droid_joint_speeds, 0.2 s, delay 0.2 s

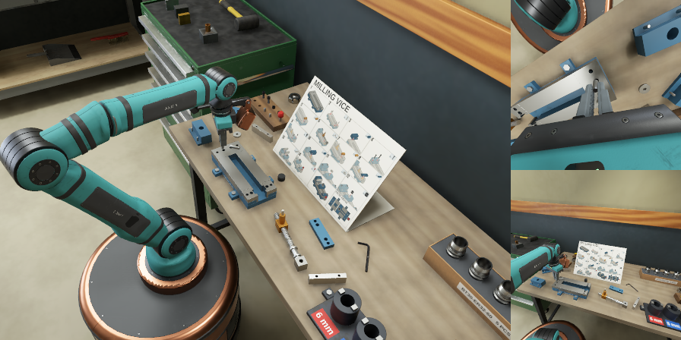R joints -12 -33 131 0 82 28, 320 57 909, 0 0 -100, 27 96 0, 9. Camera -142 -941 1842, 36 62 -70, 87 -50 1

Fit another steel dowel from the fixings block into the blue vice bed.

[-0.02, 0.01, 0.00, 0.00, -0.01, 0.02, 1.00]
